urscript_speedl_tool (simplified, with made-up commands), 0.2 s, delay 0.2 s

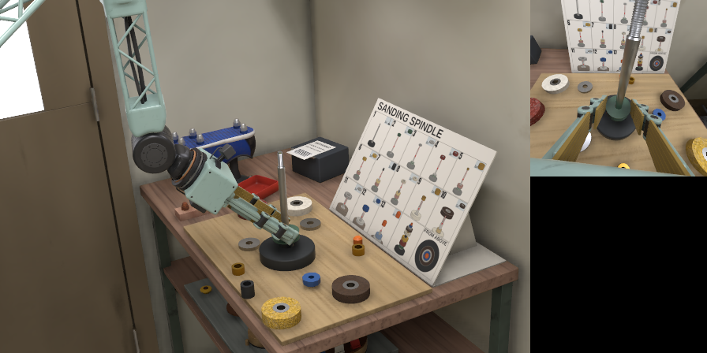R -22 769 1451, 72 68 17, 24 -1 -97, 57. Camera 858, -3 41 91, 100 8 0

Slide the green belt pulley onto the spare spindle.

speedl(in_tool([0.000, 0.000, 0.000, 0.00, 0.00, 0.00]), a=5)
rq_move(148)
